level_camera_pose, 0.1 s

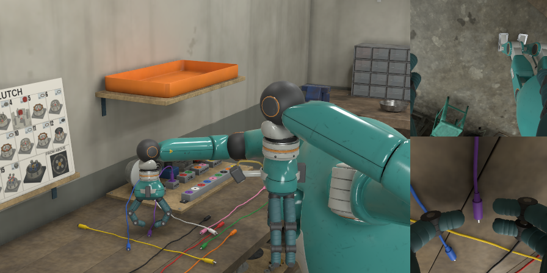R -167 729 1625, 1 99 -16, 100 -1 -1, 27, tips 0 -23 129, 12 22 130, -12 21 130. L 124 427 910, 0 100 0, -1 0 100, 126, tips 0 75 145, 12 -74 147, -12 -74 147. Base. Camera 752, 0 26 96, 100 0 0
R458682656501599484600499499027t500500500i500500500m500500500 L531607477500600500499500600126t500500500i500500500m500500500 B500500500

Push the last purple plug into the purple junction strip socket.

R458686656501599484600499498027t500499500m500501500
